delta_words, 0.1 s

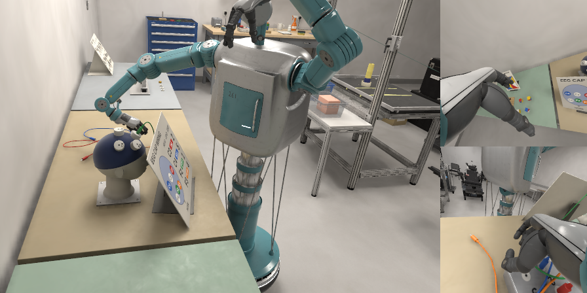R -323 703 1484, 37 86 35, 85 -16 -51, 16, tips 17 25 106, 17 69 108, 6 43 74. L 70 146 949, 0 100 0, 66 0 75, 96, tips 15 12 123, 21 -106 124, 4 -106 125. Base. Camera 793, 4 45 89, 100 -8 0

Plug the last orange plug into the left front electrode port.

R right 19 down 14 away 27 tipaway 5 cw 5 tipright 1 open 1t500500500i500500500m500500500 L right 0 B500500500
